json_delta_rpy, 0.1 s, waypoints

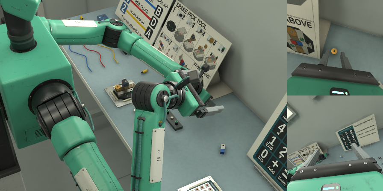R 435 -425 1359, 90 18 -40, 4 -94 -34, 110. L 715 -60 936, 61 5 -79, 9 -100 0, 38. Base. Camera -122 -1189 2125, 33 69 -64, 89 -45 -2

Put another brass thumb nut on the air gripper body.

{"right": {"position": {"x": 0.0, "y": -0.6, "z": -0.1}, "rotation": {"roll": 0.0, "pitch": -0.1, "yaw": 0.0}}, "left": {"position": {"x": 11.9, "y": 1.0, "z": -6.7}, "rotation": {"roll": -0.1, "pitch": -0.6, "yaw": 1.7}}, "base": {"forward": 0.3, "left": -0.7, "turn_left": 0.0}}
